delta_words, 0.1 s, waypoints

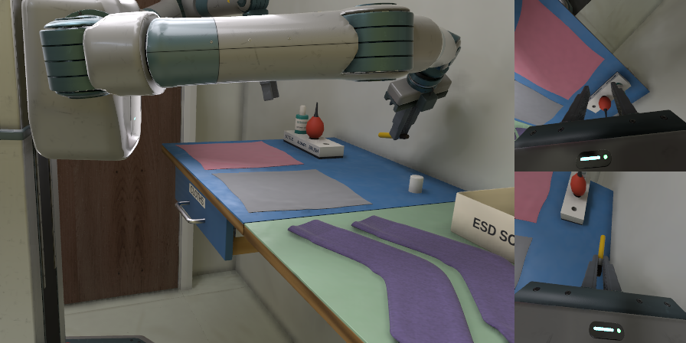R 344 220 1194, -2 77 64, 90 -26 34, 12. L 48 179 1423, 25 97 -8, 29 0 96, 52. Base. Camera 1139, 1 27 96, 100 -6 0

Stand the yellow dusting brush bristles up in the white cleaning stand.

R left 32 up 14 away 24 tipnear 8 ccw 16 tipright 16 close 5 L right 0 tipaway 0 B500500500
